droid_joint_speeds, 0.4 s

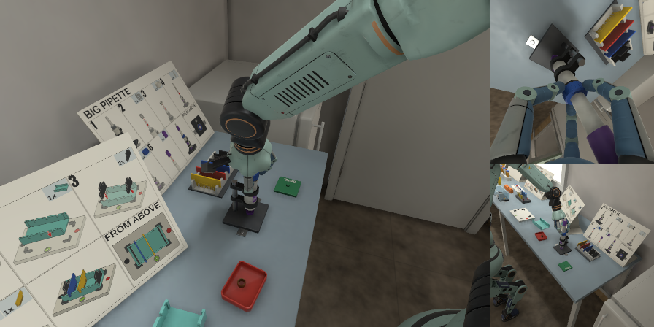R joints 23 5 116 -30 38 81, 371 -261 152, 7 -44 -89, 15 -88 45, 33, tips 0 -21 146, 23 14 147, -22 11 146. Torso joints 160. Camera 246 234 574, 22 -77 -61, -96 -28 1

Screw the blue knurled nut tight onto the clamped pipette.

[-0.04, 0.55, -0.89, 0.37, 1.23, 1.58, 0.87, 0.000, 0.000, 0.000, 0.000, 0.000, 0.000, 0.000, 0.000, 0.000, 0.000]
